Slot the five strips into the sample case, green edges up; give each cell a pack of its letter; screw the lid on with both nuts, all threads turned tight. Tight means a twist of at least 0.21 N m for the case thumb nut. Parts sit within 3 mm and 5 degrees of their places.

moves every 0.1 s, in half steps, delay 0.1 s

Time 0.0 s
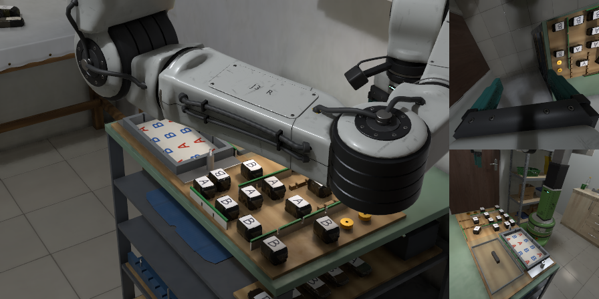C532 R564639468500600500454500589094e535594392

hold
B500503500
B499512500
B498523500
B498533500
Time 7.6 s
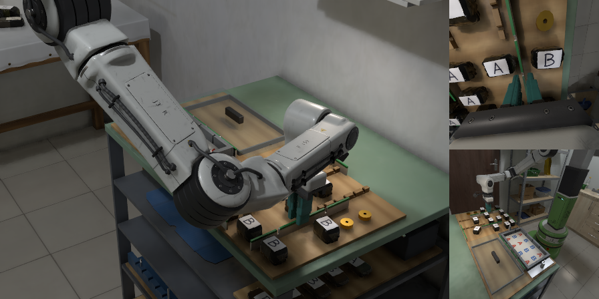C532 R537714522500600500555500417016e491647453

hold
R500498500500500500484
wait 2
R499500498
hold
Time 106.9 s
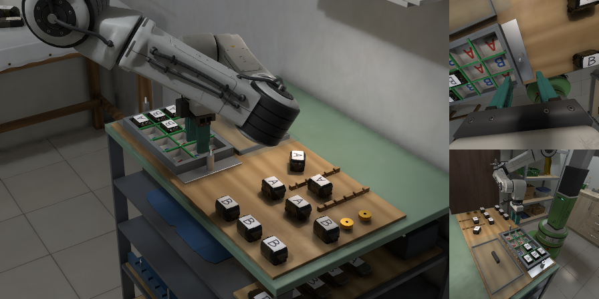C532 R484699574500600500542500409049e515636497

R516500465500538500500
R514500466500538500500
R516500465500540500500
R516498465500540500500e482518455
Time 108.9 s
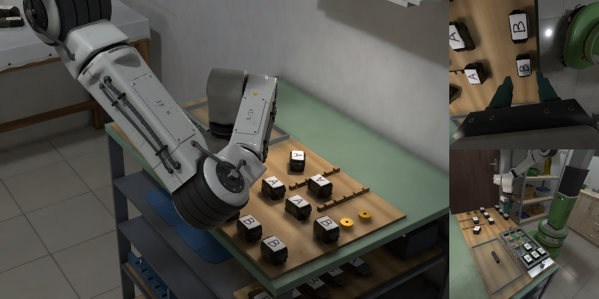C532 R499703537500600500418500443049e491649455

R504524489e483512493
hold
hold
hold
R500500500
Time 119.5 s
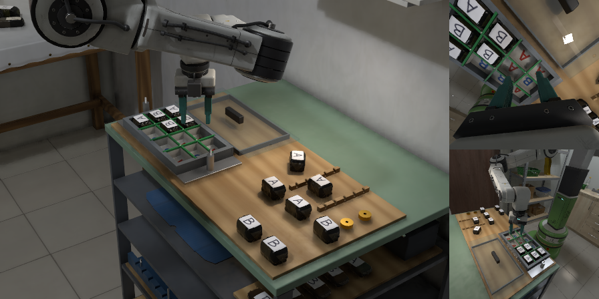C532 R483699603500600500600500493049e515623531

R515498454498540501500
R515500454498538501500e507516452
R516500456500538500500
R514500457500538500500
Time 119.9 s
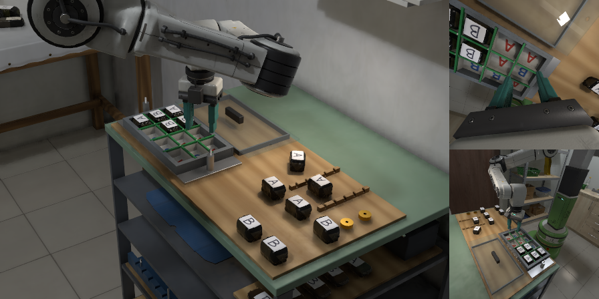C532 R486699594500600500594500465049e518625520

R515500454500538500500
R515500454500538500500
R515498454500540500500
R516500456498540501500
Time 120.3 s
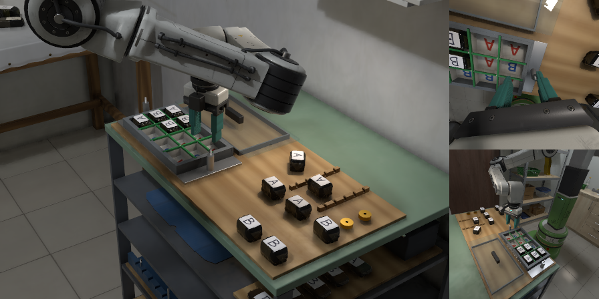C532 R489699584500600501580500440049e519628509

R516500456498538501500
R515500454500538500500
R513498455500538500500
R515500454500538500500
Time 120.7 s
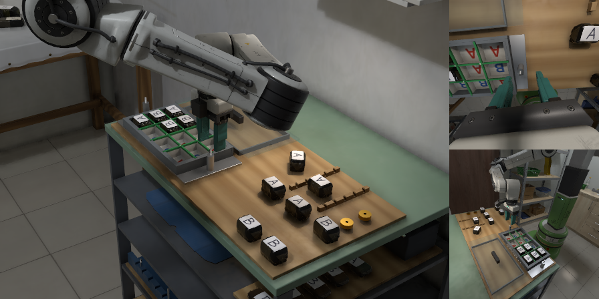C532 R492699575500600500559500420049e518630498

R515500459499536498500
R509500473498524501500
hold
hold
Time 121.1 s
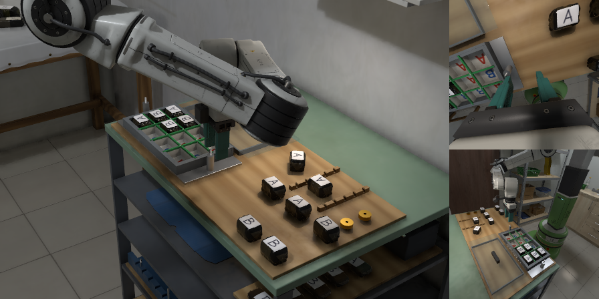C532 R494699568500600500541500409049e517631489

R500498500
hold
hold
R506500481499516498500
R513500464499532498500e486514455
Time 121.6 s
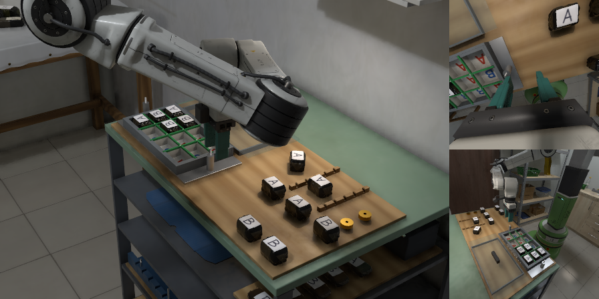C532 R494699567500600500540500409049e517631489

R515500454502538499500
R515500454500538500500
R515498454500540500500
R516498456500540500500
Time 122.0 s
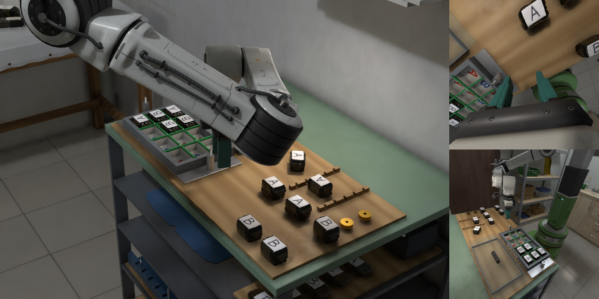C532 R498699558500600500514500401049e513634478

R515500454500538500500
R515500454498538501500
R515500454498540501500
R514500457500540500500
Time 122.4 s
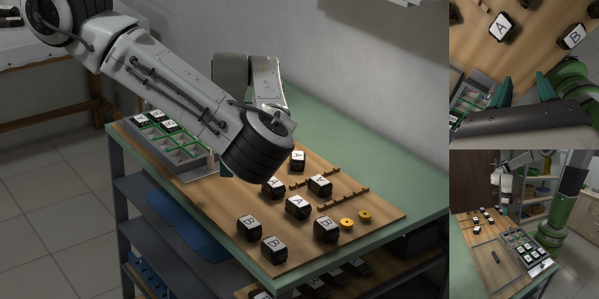C532 R501699548500600500485500401049e509635467

R514500457500538500500
R515500454500538500500
R517498453500538500500
R515498454500540500500
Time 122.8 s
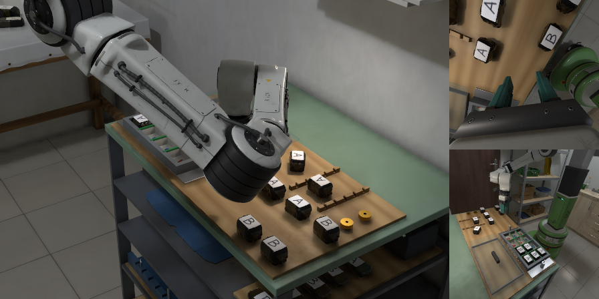C532 R504699539500600500458500409049e503637457

R516500456500540500500
R516504456500538500500e463512463
R516506456498538501500e462514465
R515508454498538501500
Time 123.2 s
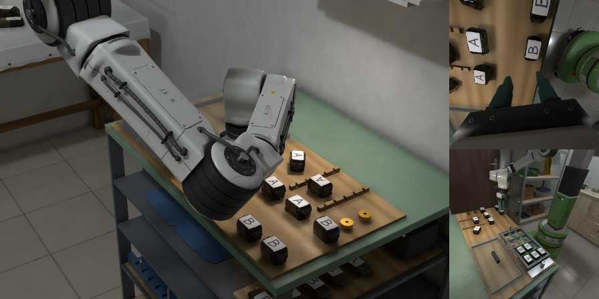C532 R507700530500600501434500425049e495639448

R517514453499538498500
R517524453499536498500
R511534463500528500500
R506538477500516500500
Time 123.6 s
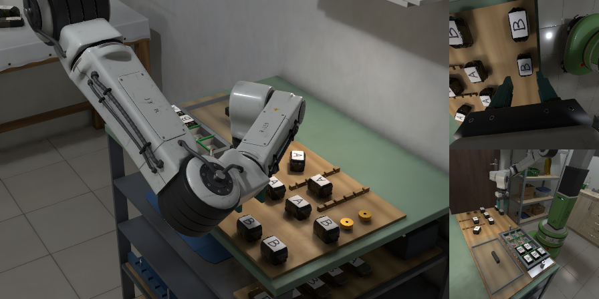C532 R511704520500600500416500445049e487641442

R504524489
R502508495
hold
hold
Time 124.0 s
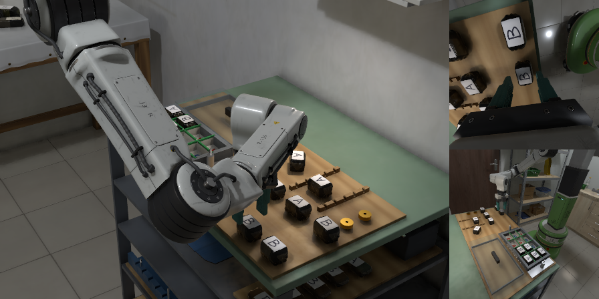C532 R511708518500600500414500449049e483643440

hold
R500510500
R500522500500498500500
R500526500
R499522498
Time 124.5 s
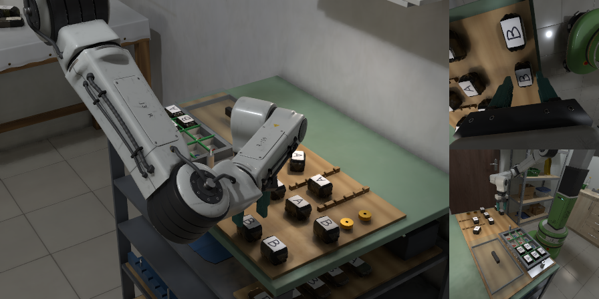C532 R511710518500600500414500449049e483643440

R499514498
hold
hold
R500498500500500500485
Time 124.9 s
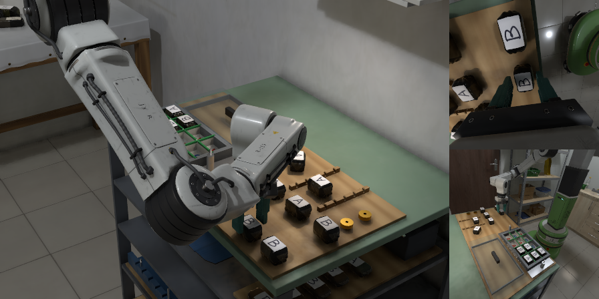C532 R511713517500600500414500448049e482644440

hold
hold
hold
hold
hold
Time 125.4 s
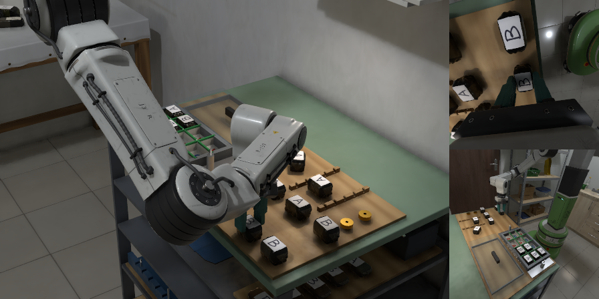C532 R511713517500600500414500448036e482644440

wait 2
R499476503
R496452506500498500500
R488440517500486500500
R481444530500472500500
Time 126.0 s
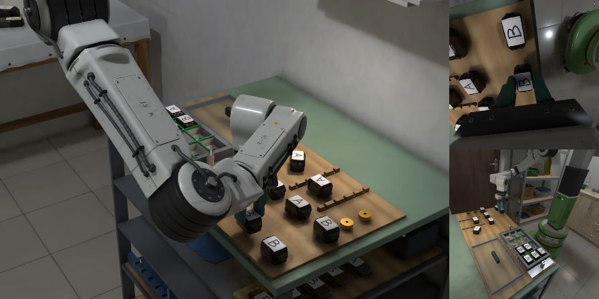C532 R511707518500600500415500447036e484642440

R478456536500464500500
R478472536500462500500e533490526
R478482536500462500500
R477488539501460502500
